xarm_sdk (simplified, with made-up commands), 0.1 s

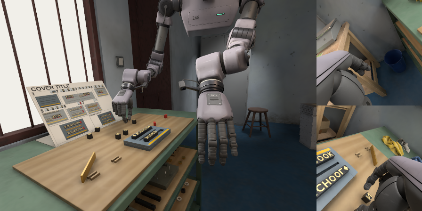R 384 -374 94, 4 2 -100, 100 -8 4, 16, tips 15 25 124, 22 68 125, 5 44 74, -11 40 66, -27 37 59. L 621 -38 104, 0 0 -100, -100 0 0, 96, tips 15 12 123, 26 -105 124, 5 -106 125, -16 -106 122, -40 -102 103. Base. Camera 990 -59 292, -95 -25 -21, -24 97 -5
right.set_servo_cartesian([383.8, -373.8, 94.1, 177.7, -1.3, 85.5])
right.set_gripper_position(143)
right.move_thumb(15.1, 24.7, 123.8)
right.move_index(22.3, 68.0, 125.2)
right.move_middle(5.0, 43.7, 73.9)
right.move_ring(-11.3, 40.2, 65.6)
right.move_little(-27.0, 37.4, 59.3)
left.set_servo_cartesian([621.2, -38.3, 104.5, 179.9, -0.1, -90.0])
left.set_gripper_position(850)
left.move_thumb(15.0, 12.0, 123.1)
left.move_index(25.9, -105.4, 124.4)
left.move_middle(5.0, -106.2, 125.3)
left.move_ring(-16.1, -106.3, 121.7)
left.move_little(-39.7, -102.0, 103.2)
base.move(0.0, 0.0, 0.0)

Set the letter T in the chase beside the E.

right.set_servo_cartesian([374.9, -423.1, 93.4, 177.8, -0.4, 60.3])
right.move_thumb(15.3, 25.1, 123.8)
right.move_index(22.1, 67.6, 125.2)
right.move_middle(5.0, 43.6, 73.6)
right.move_ring(-11.6, 40.9, 65.1)
right.move_little(-27.0, 37.4, 59.4)
left.set_servo_cartesian([621.5, -38.0, 104.5, 180.0, 0.0, -90.0])
base.move(0.1, 0.0, 0.0)
